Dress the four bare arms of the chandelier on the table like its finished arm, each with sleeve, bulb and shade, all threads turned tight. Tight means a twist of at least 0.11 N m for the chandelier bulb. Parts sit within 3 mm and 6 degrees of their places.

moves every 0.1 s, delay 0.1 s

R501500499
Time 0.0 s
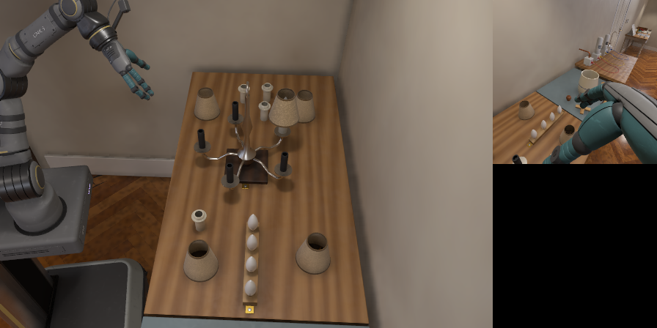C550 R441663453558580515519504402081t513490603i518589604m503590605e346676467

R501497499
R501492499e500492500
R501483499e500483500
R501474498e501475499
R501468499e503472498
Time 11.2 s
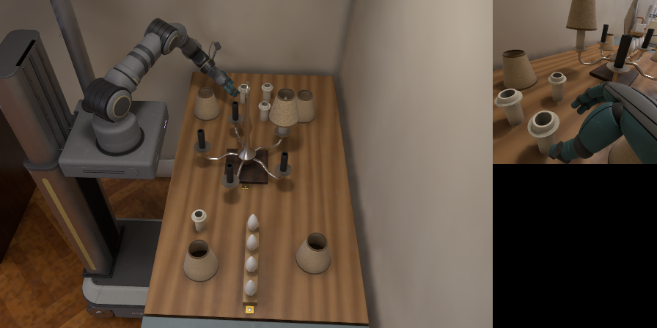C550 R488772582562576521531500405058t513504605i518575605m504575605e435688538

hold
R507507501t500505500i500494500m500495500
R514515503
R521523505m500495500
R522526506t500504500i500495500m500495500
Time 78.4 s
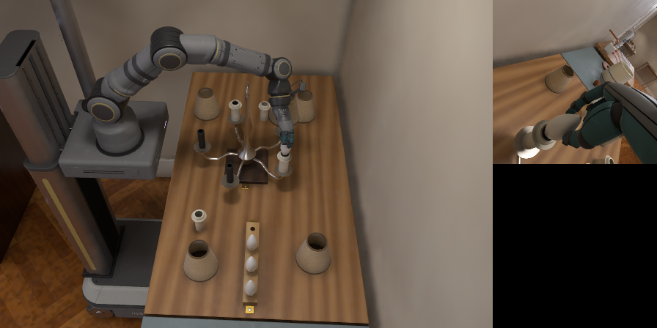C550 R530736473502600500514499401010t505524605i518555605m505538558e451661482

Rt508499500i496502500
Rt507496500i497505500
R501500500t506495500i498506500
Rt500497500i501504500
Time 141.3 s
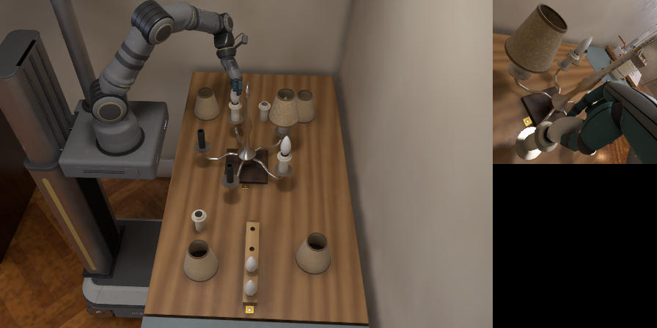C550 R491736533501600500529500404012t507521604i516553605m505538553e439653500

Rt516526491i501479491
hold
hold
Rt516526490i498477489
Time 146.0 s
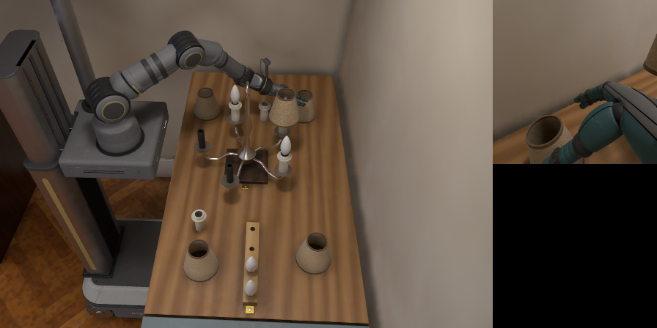C550 R546762558564558551562500422081t513489603i518588605m503588605e456684514

R520518515
R524522519t499507500i500497500m500495500
R522520517t499507500i500501499m500495500
R516514512t500507500m500495500
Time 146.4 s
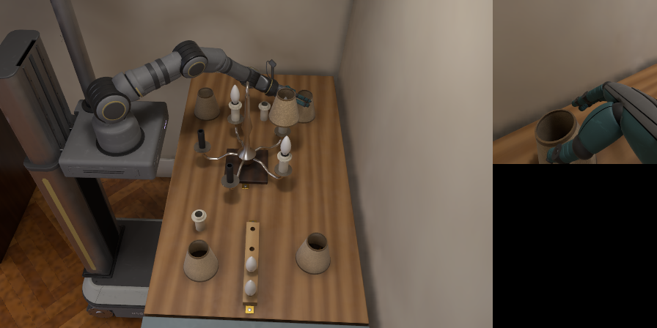C550 R552768563564558550562500422068t513500604i518580607m503582605e458693517

R509508506t500507500i500503498m500495500
R504503502t500502500i500503498m500495500
Rt500502500i500507498m500499500
Rt499507500i500505499m500499500
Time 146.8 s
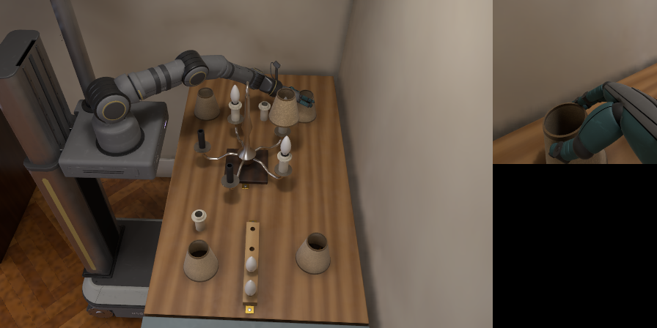C550 R555770565564558550562500422061t513505604i518579607m504578605e458703518

Rt499511500i500502500m500498500
Rt499510500m500497500
Rm500495500
Rt499507500i500499500
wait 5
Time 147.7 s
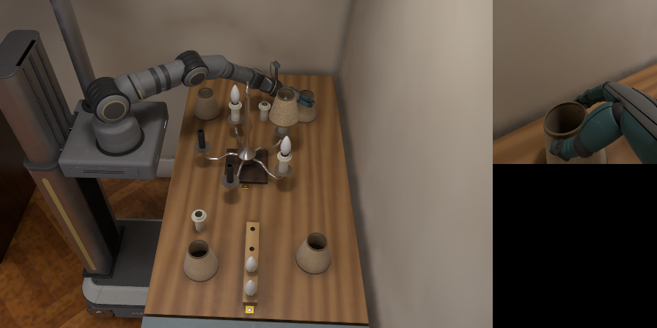C550 R555770566564558551562500422060t514507604i517581607m504579605e458703518

hold
R501499499
R501495499
R500488498500501500500
R497475497500502500500
R493463496500504500500
R486451494500506500500
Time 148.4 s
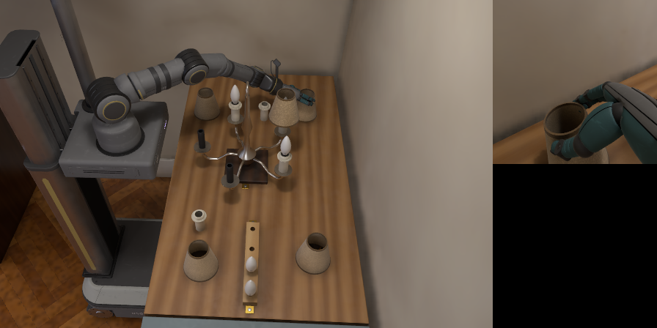C550 R555767566564558550562500421060t513508604i517581606m503580605e458700518

R480444491500508500500
R475440488500509500500
R473439486500510500500
R471439485500510500500
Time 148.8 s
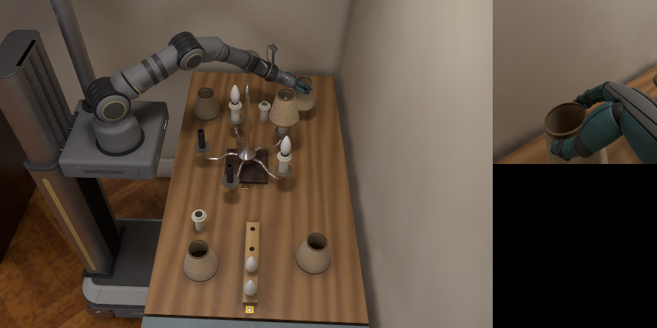C550 R550750563568558545555500417060t513508604i517581606m503580605e455684516

R470440484500510500500
R468442482500510500500
R466444480500511500500
R464446478500511501500
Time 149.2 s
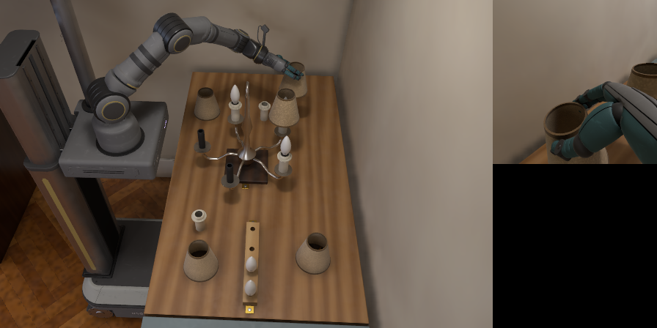C550 R541732559572558538547500412060t513508604i517581606m503580605e448667511

R460449476500511501500
R456455475500511501500
R452461473500511500500
R447470472500510500500
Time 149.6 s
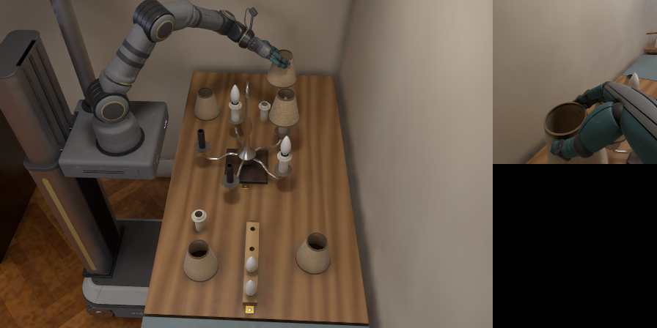C550 R527713550577558528534500406060t513508604i517581606m503580605e437654505

R444477471500509500500
R441485471500509500500
R442491472500508500500
R447497475500507501500
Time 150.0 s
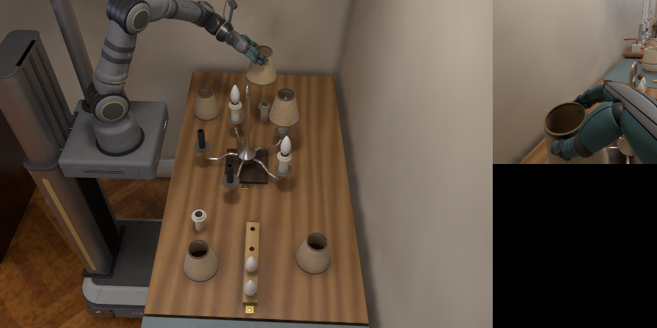C550 R509704541579557520524500403060t513508604i517581606m503580605e424645499

R454501480500506501500
R467504486500505501500
R479504491500505500500
R490503495
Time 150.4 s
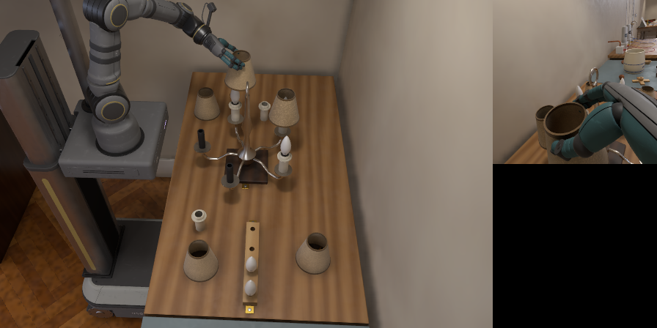C550 R494704534580558515518500402060t513508604i517581606m503580605e413641494

hold
hold
R500500499500500501500
hold
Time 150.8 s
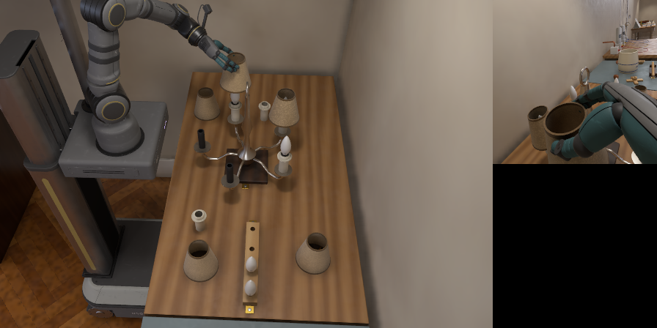C550 R490705533581557512514500401060t513508604i517581606m503580605e412641494

hold
R501500500500500500500
R499505501500500498500
R497511502500500497500
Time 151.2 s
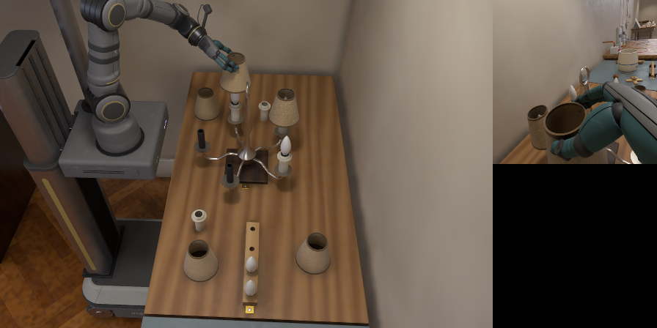C550 R489705533581558512515500401060t513508604i517581606m503580605e412641494

R497519502
R498525501
R500532500
R501536499
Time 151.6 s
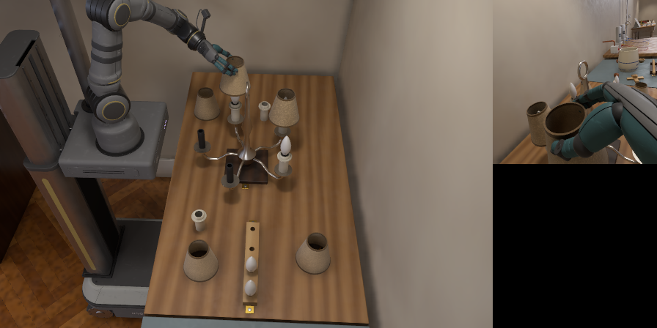C550 R489710534582556512515500401060t513508604i517581606m503580605e415642496

R501536499500500500500
R500534499
R500528499
R500522499
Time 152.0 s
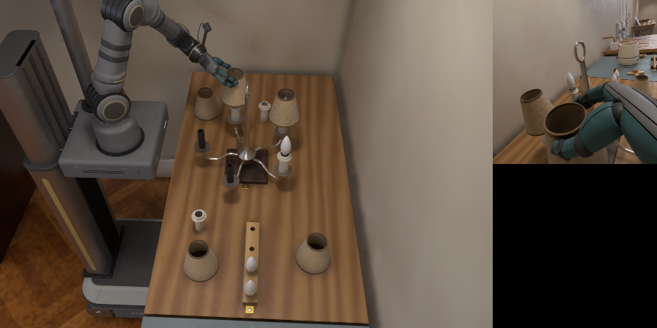C550 R489722534582556512514499401060t513508604i517581606m503580605e423645501

R500516498
R500511498
hold
R501502499
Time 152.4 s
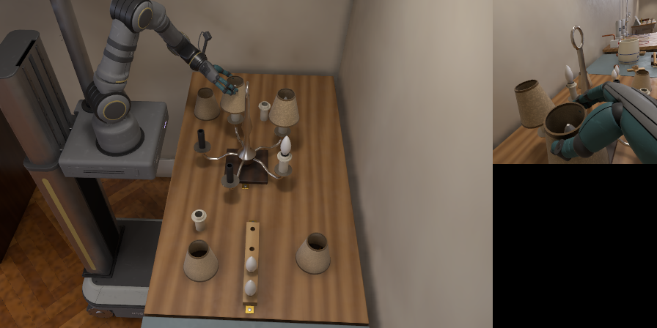C550 R489728534582556512515499401060t513508604i517581606m503580605e427648504

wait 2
R500500499t499503500m500497500
Rt499500500m499500500
R499499499t500499500i500501500m500501500
R499499499t500498500i500502500m500502500
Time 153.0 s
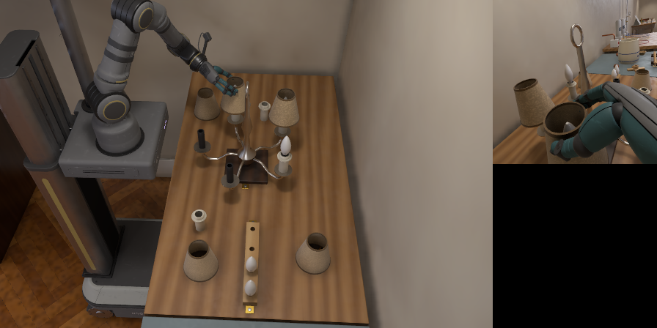C550 R488729534582556512515499401061t513507605i517581606m503581605e427648504

R496497499t500498500i500503499m500502500
R493495498t500497500i500503499m500503500
R484489497t500489500i500504499m500505500
R475484497500501500500t500489500i500506498m500503500
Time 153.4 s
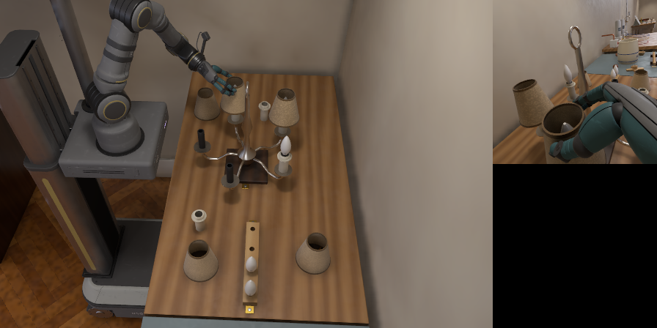C550 R487728533582556512514499401064t513506605i517582606m503583605e426647504

R469486503500502501500m500501500
R467493511500504503500i500503499m500499500
R469506524499506504500i500501500
R473518535499507505500i501500500
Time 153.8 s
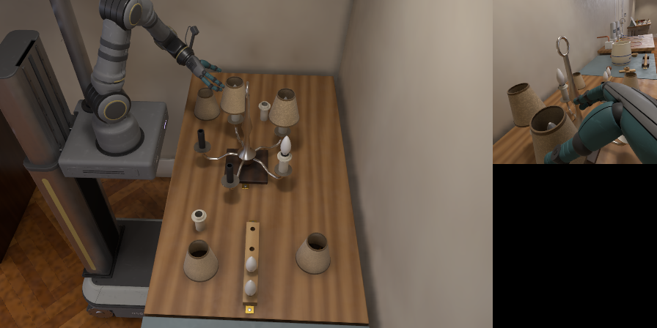C550 R478724534582556510513500401078t513495605i517585606m503585605e420645502

R482531543499508505500i500499500
R492540546500507505500
R504547543500506505500
R515550538501504504500
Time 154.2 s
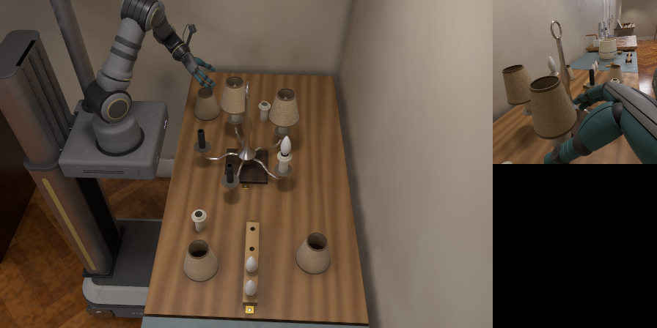C550 R470733547579561503504499400078t513494605i518584606m503585605e429654515

R525551531501503503500
R534550525
R541548517
R547546510501500501500
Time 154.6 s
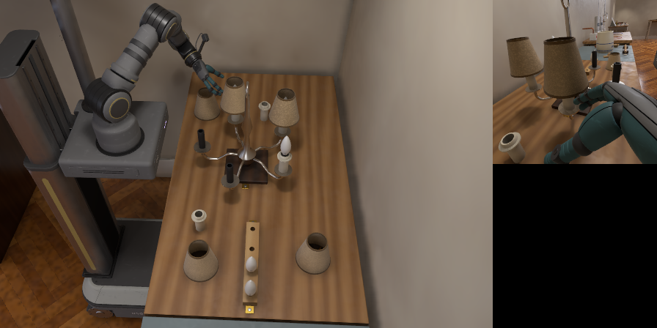C550 R478752560577564498499499400078t513494605i517584605m503585605e437670527

R551543502
R553540497501500501500
R549534494
R542528493501500500500
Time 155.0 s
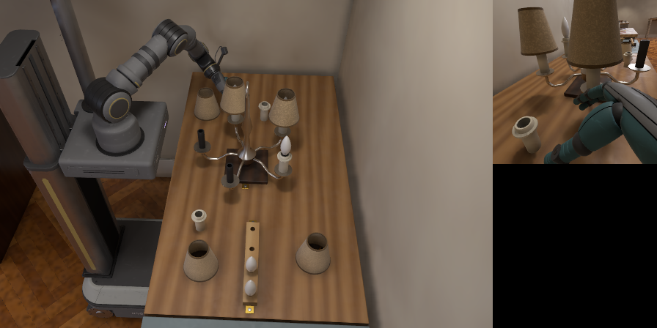C550 R495767561576565498498499400078t513494605i517584605m503585605e443685532

R532520494
R522513496501500500500
R512506497
hold
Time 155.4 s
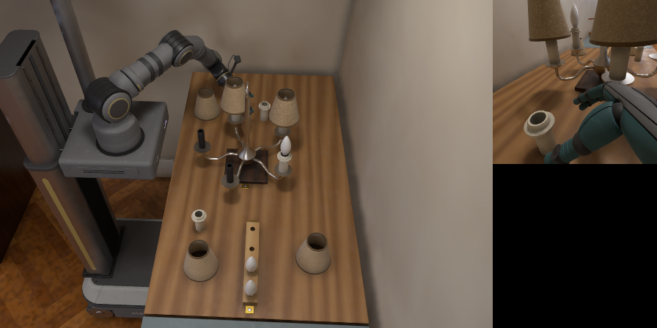C550 R505774560576565498497500400078t513494605i517584605m503585605e446694531

R502500499500500500500
hold
hold
hold
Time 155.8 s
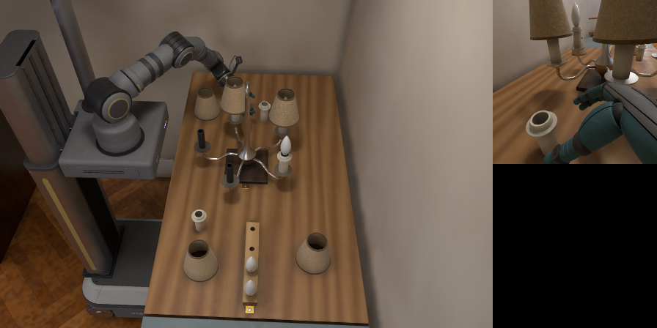C550 R506774560576565498497500400078t513494605i517584605m503585605e446695531

R507507499t500505500i500495500m500495500
R516514499
R524521498m500495500
R527522498t499504500i500496500m500495500
R523520498t499504500i500496500m500495500
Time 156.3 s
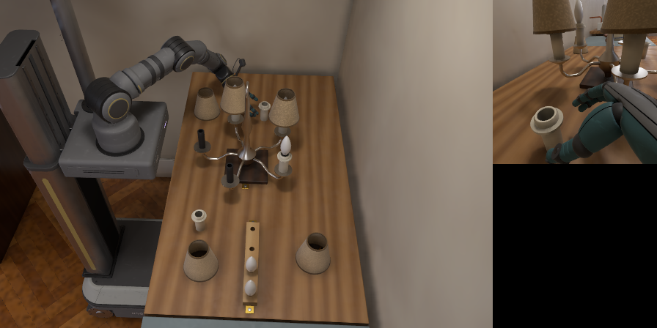C550 R510778560576565498497500400068t513499605i517579606m503580605e447701532

R518515499t500505500i500496500m500495500
R511509499t500504500i500496500m500495500
Rt500504500i500496500m500495500
Rt500504500i500496500m500495500
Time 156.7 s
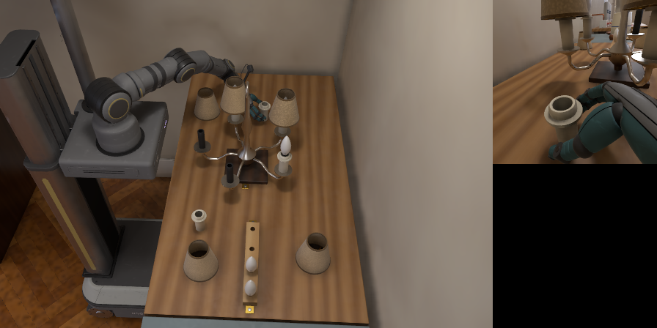C550 R517784559576565498497500400059t513504605i517575606m504574605e447711532

Rt500504500i500496500m500495500
Rt500504500i500496500m500495500
Rt500504500i500496500m500495500
Rt500504500i500496500m500495500
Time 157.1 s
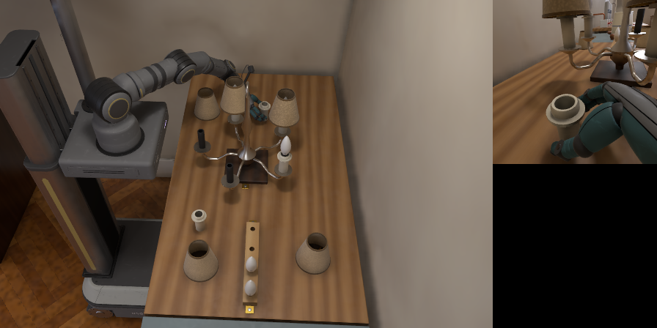C550 R517784559576565498497500400049t513508605i517570606m504569605e447711532

Rt500504500i500495500m500495500
Rt500504500i500495500m500495500
Rt500504500i500495500m500495500
Rt500504500i500494500m500495500
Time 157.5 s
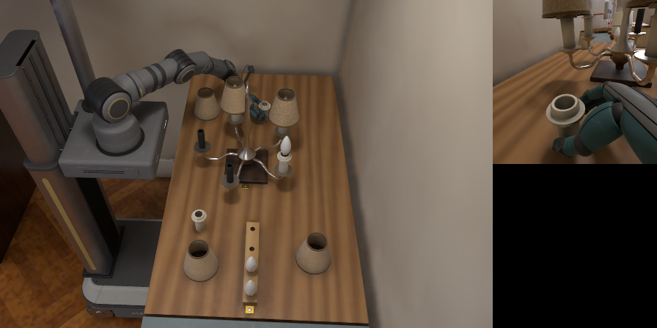C550 R517784559576565498497500400039t513512605i517565606m504563605e447711532

Rt500504500i500494500m500495500
Rt500505500i500494500m500495500
Rt500505500i500494500m500495500
Rt500502500i501494500m500497500
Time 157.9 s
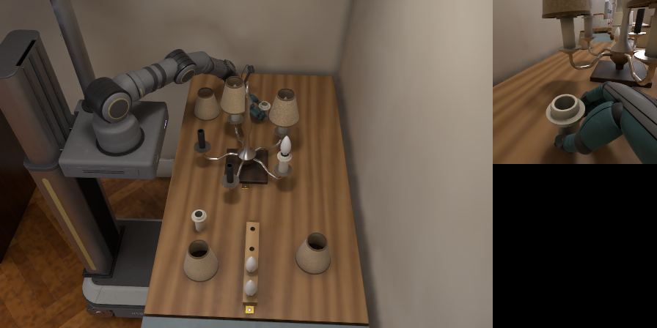C550 R517784559576565498497500400029t513516605i517558606m504557605e447711532

Rt500500499i501494500m500501500
Rt500507499i500496499m500498499
Rt501515497i499494497m500496498
Rt502521495i499491496m500494498
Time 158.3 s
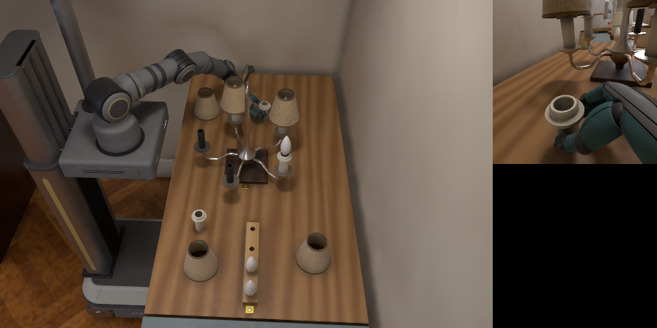C550 R517784559576565498497500400027t513516605i518554606m504556605e447711532

R500498499t502518495
R500493499i500489497m500494498
R498487500t500512498i500492498m500495499
R492476502500502501500
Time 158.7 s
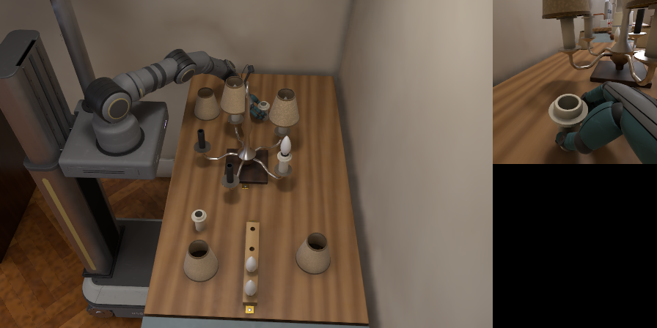C550 R517783559576565498497500400023t513519604i518555605m503556605e447711532

R482467505500505501500
R469458507500507500500
R457455508500507500500
R449453506500507500500t501515497m500495498
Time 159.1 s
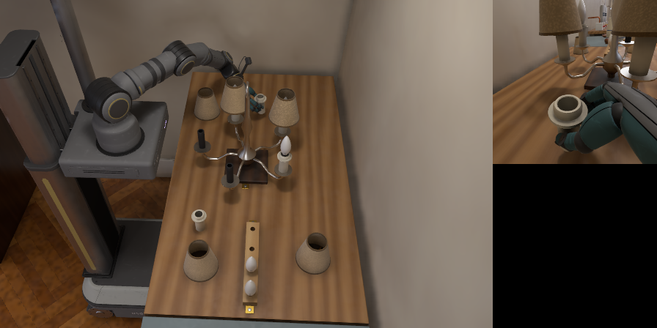C550 R512774561575566495493500400024t513518605i518554605m503555606e447702532

R444454503500507500500t501516496i499491497m500494498
R443455497500508500500t501518495i499490497
R443456490500508500500e484454493
R445458480500509500500m501493497
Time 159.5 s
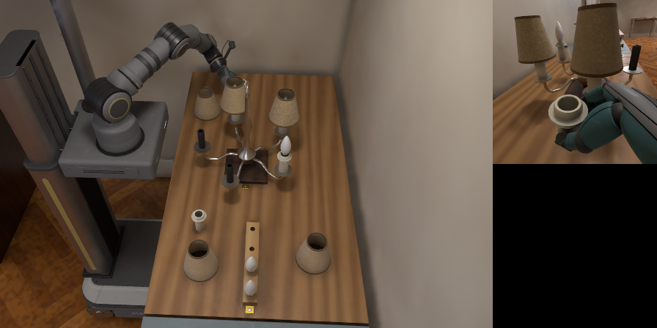C550 R494759562575565489486500401024t513519605i518554605m503555606e443686531

R447461470500509501500
R452465459499510501500
R458469450499510501500
R466475442499511500500
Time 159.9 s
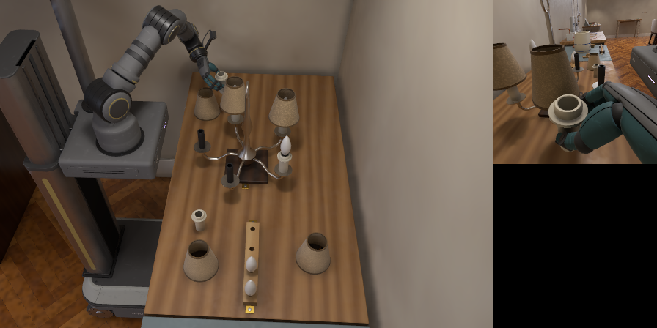C550 R478747556574566484478501402023t513519605i518554605m504555605e438670526

R472480436500511500500
R479485432500511500500
R484489429500511501500
R489493428499511501500
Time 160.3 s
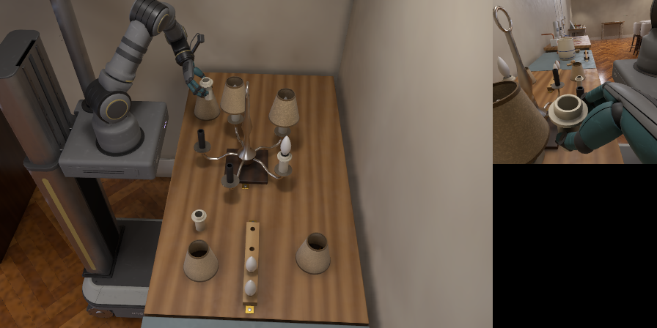C550 R466738534571565475466501406023t513519605i518554605m504555605e433656514

R493496428499511501500
R496499433500510500500
R499501441500510500500
R500503456500508500500
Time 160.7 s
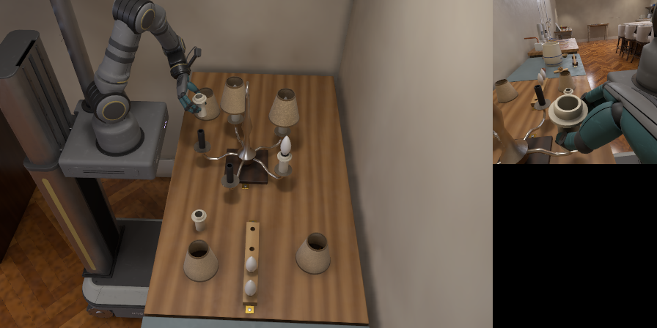C550 R462736510568565466455500411023t513519605i518554605m504555605e427647503

R501503471500507501500
R501502485
hold
hold
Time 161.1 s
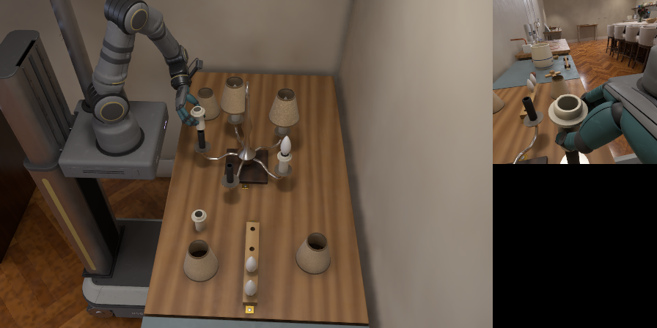C550 R462737499565566461449500414023t513519605i518554605m504555605e424645498

hold
R502502499502500504500
R503504499504500507500
R503507499505501507500
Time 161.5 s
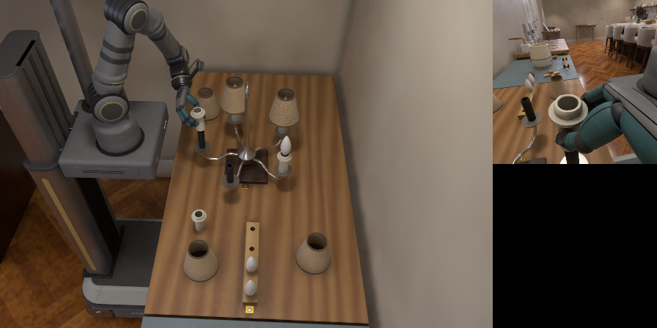C550 R462737498563568461448500415023t513519605i518554605m504555605e424645498

R502509499
R501511499501500502500
R500514499
R500518500
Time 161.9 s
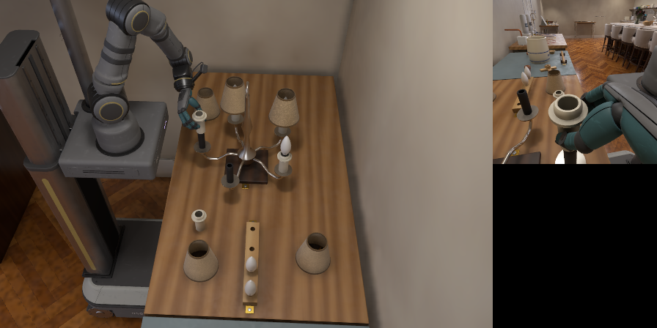C550 R463741498559572463447500415023t513519605i518554605m504555605e426645498

R500522499
R501527499
R500530499
R500530499
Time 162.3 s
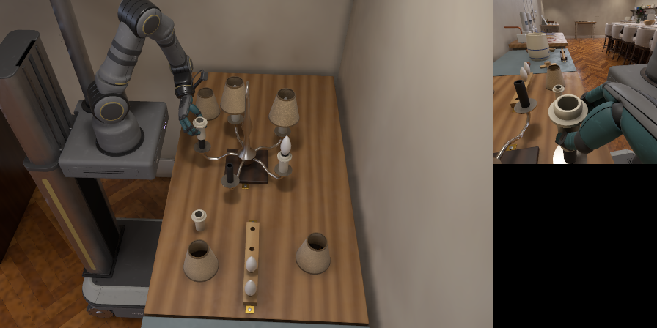C550 R463748498559572463447499415023t513519605i518554605m504555605e432649501

R500527500
R500521499
R500516499
hold
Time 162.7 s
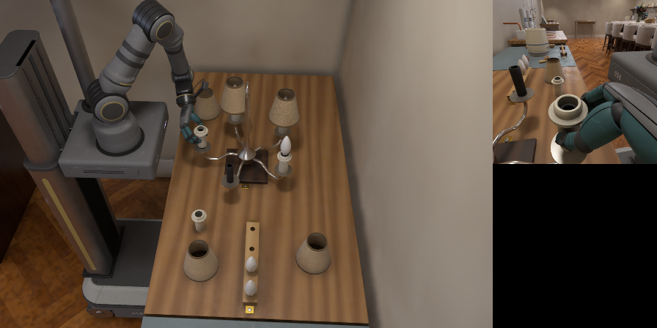C550 R463757498559572463447499415023t513519605i518554605m504555605e439655505

hold
hold
R501500499
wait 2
Rt500509498i500495499m500497499
R500499500t500499500i500499500m500499500
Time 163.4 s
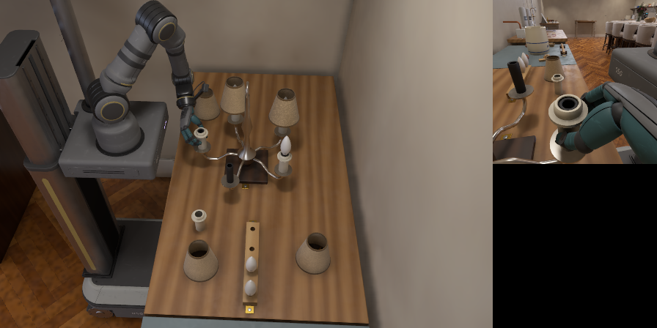C550 R463759498559572463447500415023t513519605i518554605m504555605e440657506

Ri500501500m500501500
R499498500t500499500i500502500m500502500
R497496501t500499500i500502500m500502500
R494492503t500498500i500503500m500503500
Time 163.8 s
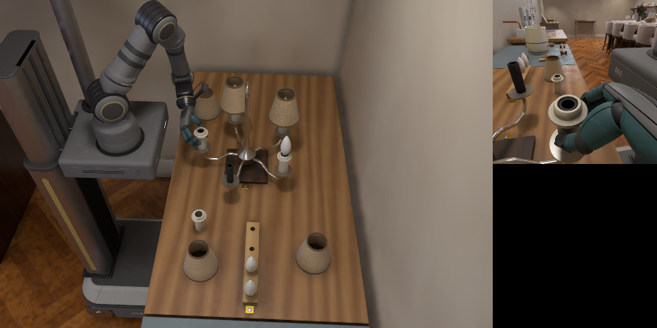C550 R462759498559572463447500415027t513517605i518556606m504557606e440657506

R487483507t500492500i500511500m500509500
R482474510t500488500i500515500m500514500
R485464508500501500500t500484500i500518500m500517500
R493457502500503500500t500483500i500518500m500518500
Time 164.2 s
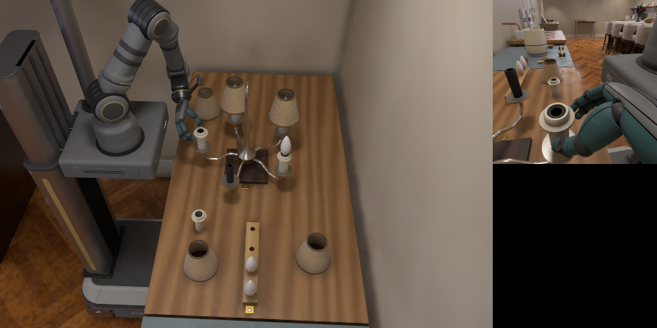C550 R458753501559572463448500415047t513509605i518568606m504568606e436653505

R506451490500504499500t500483498i500514499m500519499
R517448478500505500500i500510499
R526451465i500507498
R531457456m500503500
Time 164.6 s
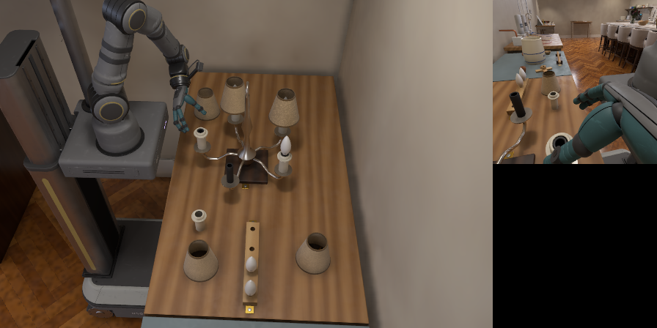C550 R460736498558572461444500417081t513491603i518586605m503588605e424645497

R535466450t500499500
R536474446499499499500
R538482443499497499500
R539489442499495499500
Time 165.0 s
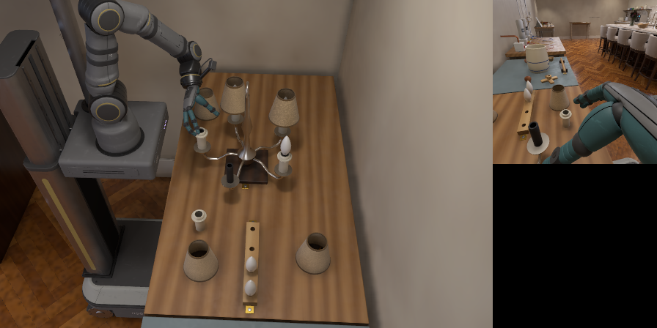C550 R471725481557572461443500418081t513489603i518586605m503590605e412640490

R540496441499495499500
R541502442499494499500
R542508442499494499500
R542513444499494499500
